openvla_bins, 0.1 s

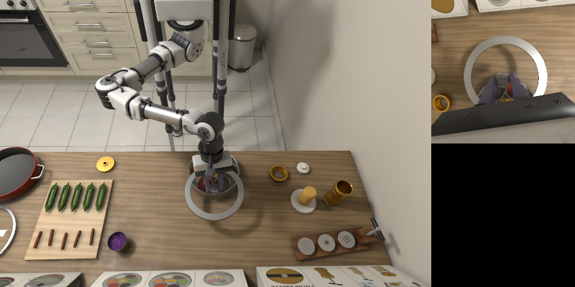R -5 138 823, 5 82 57, -98 15 -13, 29. Base. Camera 883, 2 -56 -83

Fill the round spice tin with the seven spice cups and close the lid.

128 114 140 127 127 127 0 128 128 128
